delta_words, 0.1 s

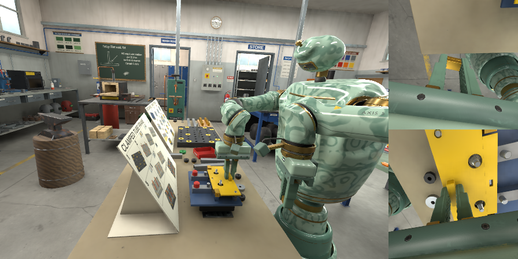R 142 323 566, 0 100 0, -100 0 -8, 11. L 245 277 382, 1 100 -1, 19 1 98, 21. Base. Camera 1264, 1 27 96, 100 -5 0

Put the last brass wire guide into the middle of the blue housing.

R down 11 tipaway 0 close 10 L right 0 close 21
